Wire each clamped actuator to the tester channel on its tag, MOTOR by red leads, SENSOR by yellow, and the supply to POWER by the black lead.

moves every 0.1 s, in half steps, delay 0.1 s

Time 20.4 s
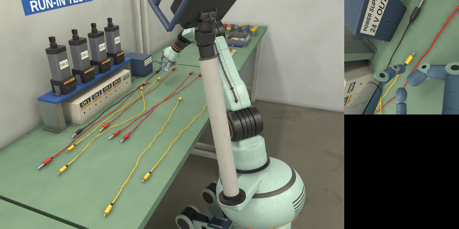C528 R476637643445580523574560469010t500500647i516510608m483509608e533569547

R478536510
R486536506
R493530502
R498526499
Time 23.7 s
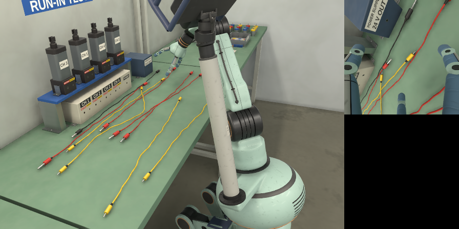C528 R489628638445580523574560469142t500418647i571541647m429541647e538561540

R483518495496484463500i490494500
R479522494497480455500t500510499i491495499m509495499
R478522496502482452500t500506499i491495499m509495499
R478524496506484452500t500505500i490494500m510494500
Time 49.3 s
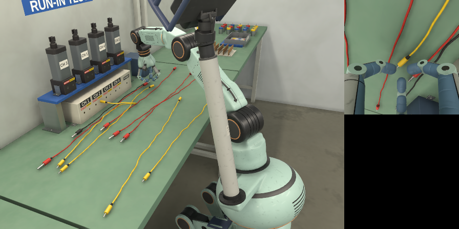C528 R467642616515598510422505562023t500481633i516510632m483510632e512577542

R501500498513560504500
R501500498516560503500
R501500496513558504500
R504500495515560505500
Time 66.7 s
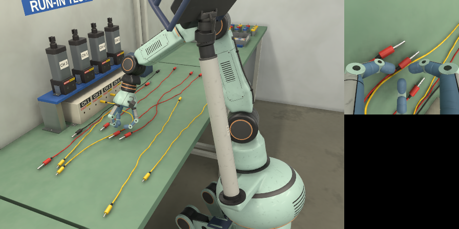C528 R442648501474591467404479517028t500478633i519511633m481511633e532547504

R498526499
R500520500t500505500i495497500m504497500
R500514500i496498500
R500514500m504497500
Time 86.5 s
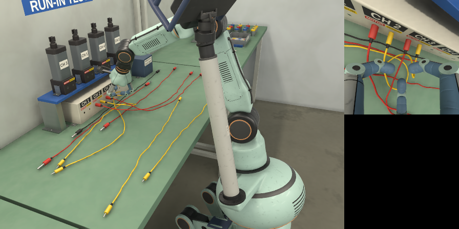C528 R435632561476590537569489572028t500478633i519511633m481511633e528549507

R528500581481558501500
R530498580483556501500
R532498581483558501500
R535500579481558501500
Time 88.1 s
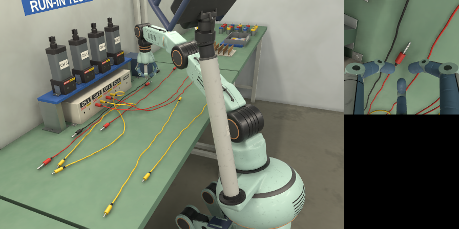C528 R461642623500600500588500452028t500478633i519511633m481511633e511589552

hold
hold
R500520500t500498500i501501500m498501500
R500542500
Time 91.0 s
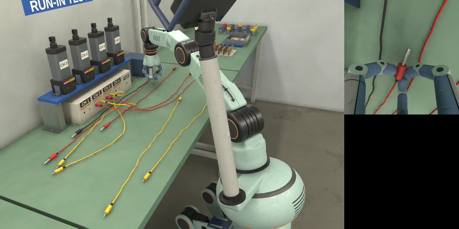C528 R470648627500600500580500440012t500483632i508507630m489508631e515585552

R501532502
R500522500
R500512500
hold
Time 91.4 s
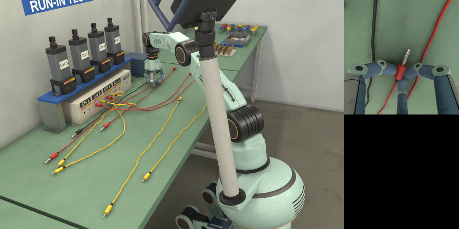C528 R470653627500600500580500440012t500483632i508507630m489508631e515585552

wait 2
Rt500503498i499498499m502498498
Rt500501500i499500500m501500500
Rt500498500i502501500m498501500
Rt500496500i504502500m496502500
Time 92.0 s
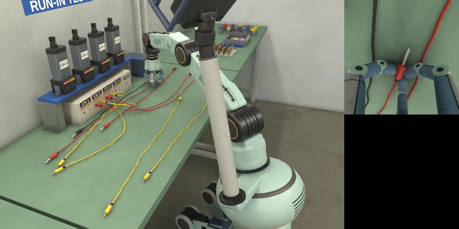C528 R470653627500600501580500440013t500482632i508508630m489509631e515585552

Rt500492500i510504501m492503500
Rt500493500i511504502m492503501
Rt500497500i508503502m494502501
hold
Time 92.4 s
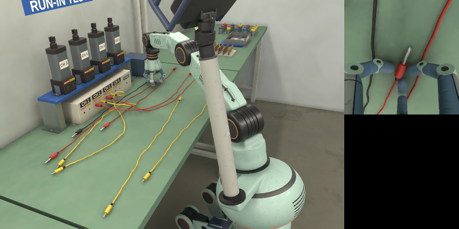C528 R470653627500600501580500440029t500475633i518511631m482512632e515585552

Rt500502500
Rt500501500i501500501
R500490500
R500472500
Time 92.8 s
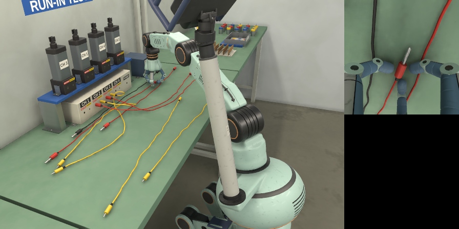C528 R470652627500600500580500440031t500476632i520512632m480512632e515585552

R499462498503494497500t500502499i498499499m501498499
R495468494510482486500t500507497i492495495m507495496
R490474491517472478500t500503499i496498498m503498499
R486476490521464473500t500507497i491495495m509495496
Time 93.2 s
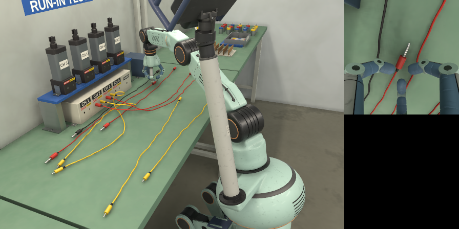C528 R469645626509599508587496450021t500480631i515509630m484509630e513583549

R485480487521458471500t500498502i504502503m497502503
R485490487521458471500t500497502
R486496490520462475500
R492500493514470481500
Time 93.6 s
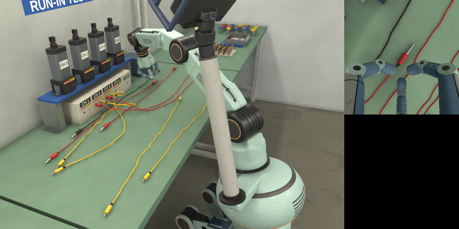C528 R466642624523593528596483477026t500479632i518510632m482510632e510578541

R495500496510482488500
R496500499504492495500
hold
R500502500500500500500
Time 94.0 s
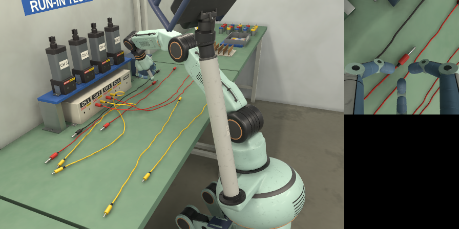C528 R466642624526591534596478485028t500478632i519511633m481511633e509577539

hold
hold
R506512502500494500500
R509526505500486500500
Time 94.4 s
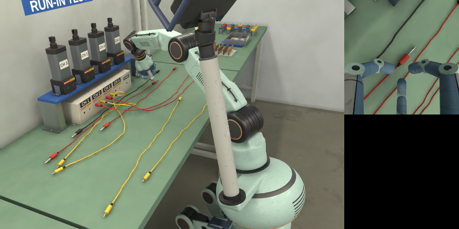C528 R466643624525590535597479487028t500478632i519511633m481511633e510576539

R513534506500480500500
R513538506500478500500
R509530505499484502500
R505524504499492502500
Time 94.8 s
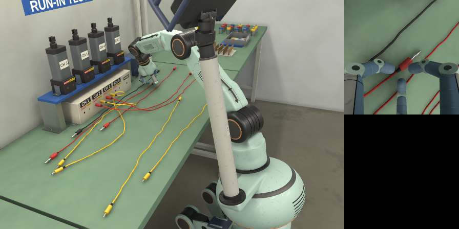C528 R468651625519591538598479500028t500478632i519511633m481511633e512573538

R502520501500496500500
R500518500t500506500i496498500m504498500
R499520502
Rm503497501
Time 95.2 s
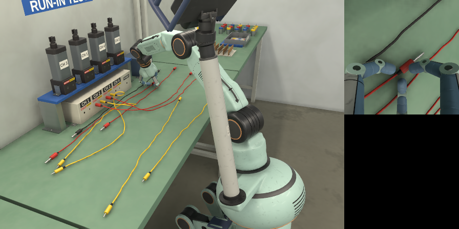C528 R469652625519590538598479502024t500482632i520511632m484511632e512573538

R499520502t500503501i496498501m503497501
Rt500503500m503497500
Rt500503500m503496500
Rt500504500i500500501m503496500
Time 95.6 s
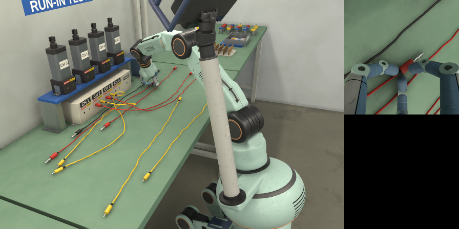C528 R469652625519590539598479502019t500486633i520511632m487509632e512573538

Rt500499500m503496500
Rm503496500
Ri501500501m503496500
Rm503496501
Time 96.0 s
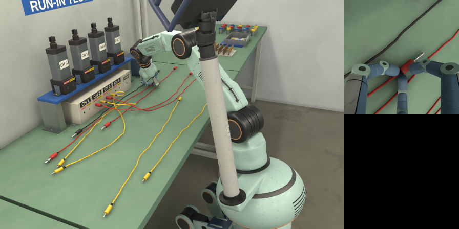C528 R469652625519590539598479502016t500486632i520512631m491507632e512573538

Ri501501502m503496501
R499516502i502501502m503496500
R499508502m501497500
R499498502t500501500i499499501m502497498
R499484502t500502499i496498499m504496496
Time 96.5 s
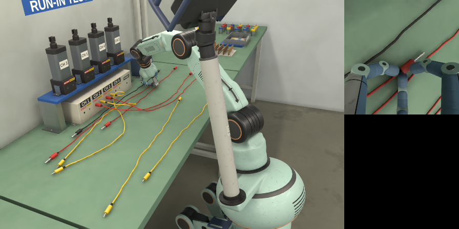C528 R469652625519591538598479502015t500486632i521512631m494506633e512573538

R499470502m504496496
R502458501i498499499m502498498
R502456499t500501500i500500501m501498499
R500472500
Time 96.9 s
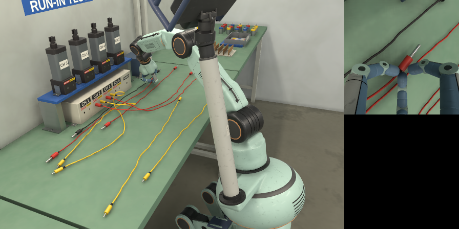C528 R469645626519591538598479502011t500487631i518510630m496504632e513571537

hold
Rt500502500
hold
R498502499i498499499m503497498
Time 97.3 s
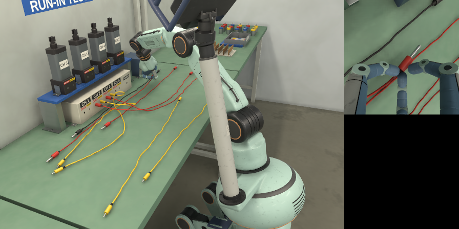C528 R469643626519591538598479502011t500487632i519511632m495504632e513571537

R498512499t500505497i495497497m506495495
R500524500t500506497i493496497m508494494
R500530500
R500530500t500508496i495497497m509492492
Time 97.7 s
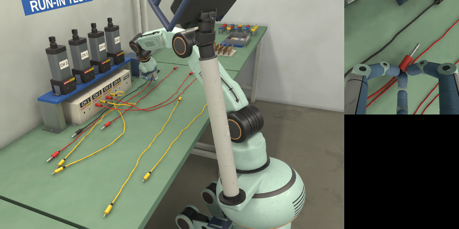C528 R469647625519591538598479502007t500488632i514509630m496505633e513572537

R500526500t500509495i494496497m511491490
R500524500t500510494i494496496m511490489
R500516500t500505496i498498499m505494492
Rt500496499i504501503m493501497
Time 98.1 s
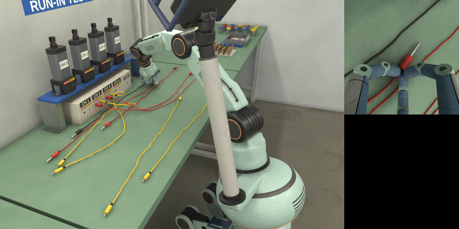C528 R469652625519591538598479502004t500489632i511507627m498506633e512573538

Rt500490500i508503505m485506499
Rt500488502i509504506m483506501
Ri509505506m485506502
Rt500496501i506504504m488504501
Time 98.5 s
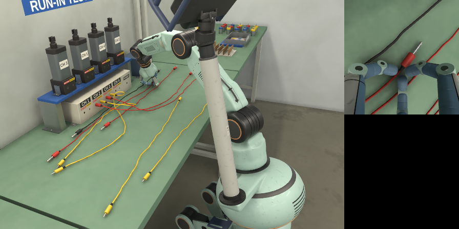C528 R469652625519591538598479502022t500480632i517510632m485510632e512573538

Rt500497501i501501500m491502501
R500500500
R500484500
R501466498t500498501m496500502
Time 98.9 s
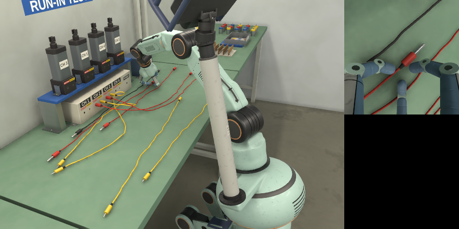C528 R469652625519591538598479502031t500478632i520512633m478513632e512573538

R498454493t500503499i496498498m502499499
R495458490t500508497i491495495m510496496
R495476494t500501500i500500501m505499500
R499492498t500501500i499499500m503499500
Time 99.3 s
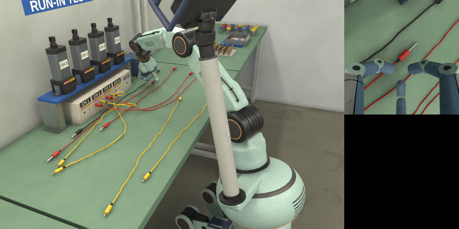C528 R468643624519591538598479502023t500482631i515509630m480511631e513570536

Rt500496502i505502503m499501502
R500500500
Rt500496501i504503501m498501501
R503504505494506505500t500497500i503502500
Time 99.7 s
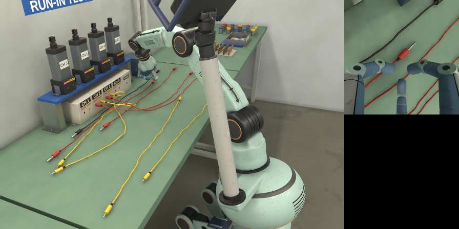C528 R468643624519591538598479502027t500478633i519510633m481511632e513570536

R503506509489512509500
R504508516486516512500
R506512516483520514500
R507512517481522515500
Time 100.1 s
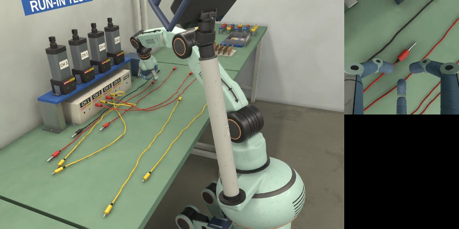C528 R468644626515595529599486494032t500476633i521512632m480512633e513575542

R507512519478524516500
R505512518478524516500
R505512518481522515500
R506512514481522515500
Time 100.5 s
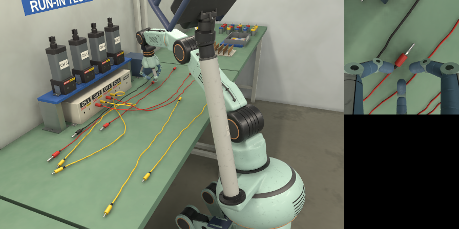C528 R470647629507599511597495478032t500476633i521512632m479512633e514585551

R505514512483520514500
R503524509489512507500
R503532505
R499530502499500502500
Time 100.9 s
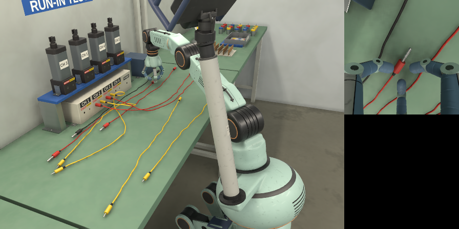C528 R470651631501600501594500466032t500476633i521512632m479512633e515592556

R499522502t500506500i496498500m504498500
R500516500
hold
R499514502t500503501i497498501m503498501
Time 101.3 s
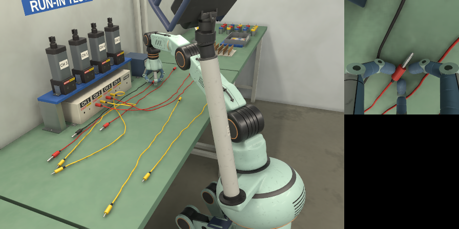C528 R470654631499600501594501467024t500481632i518510631m483510631e515591556

Ri497498501
Rt500497501i501500501m503498502
Rt500498500i500500501m500500501
Rt500501499i497498499m502499499
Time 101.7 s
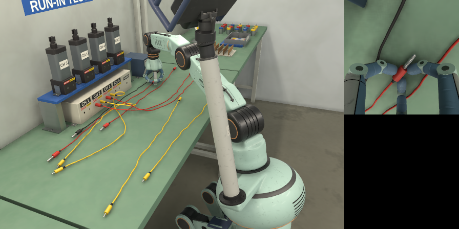C528 R470654631499600501594501467020t500482632i516509631m485508631e515591556

R499514502
Rt500503500
Rt500502500
hold
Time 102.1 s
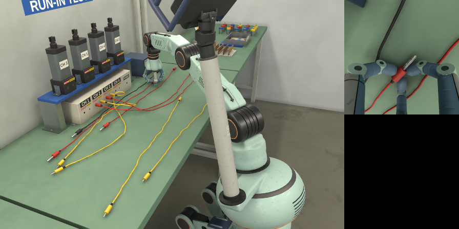C528 R470654631499600501594501467018t500482631i515509631m486508630e515591556

hold
R500504500t500504499i496496498m504497499
R500496500t500506498i493494496m507495497
R500484500t500506497i492494495
R500470500i494495497m504496498
R501470498t500506497i497495498m500498500
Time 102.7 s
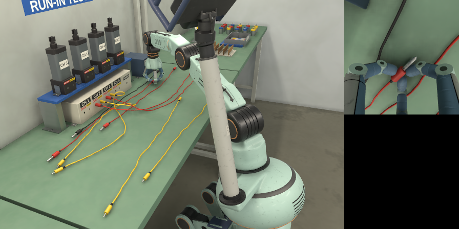C528 R470651631500600501594501467014t500483631i513509630m490507629e515591556

R500476500
R500500500
R500524500m500497499
R500530500
